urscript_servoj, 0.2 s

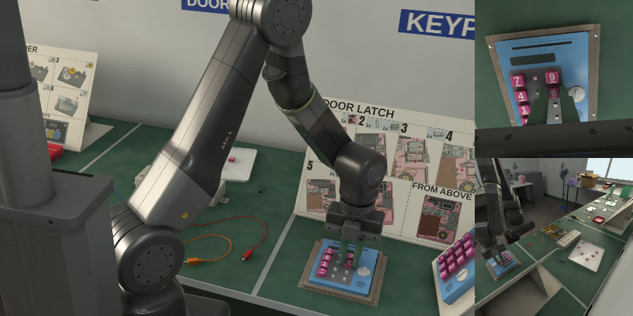R joints 40 43 98 0 39 -34, 360 -333 821, 0 0 -100, -10 -99 0, 16. Torso joints 425. Base. Camera -589 -344 1562, 85 23 -48, 27 -96 1
servoj([0.6907, 0.7450, 1.7154, -0.0027, 0.6788, -0.5851])
rq_move(218)
set_torso([0.425])
set_base([0.000, 0.000, 0.0000])

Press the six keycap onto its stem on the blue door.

servoj([0.6910, 0.7536, 1.7167, -0.0026, 0.6717, -0.5850])
rq_move(255)
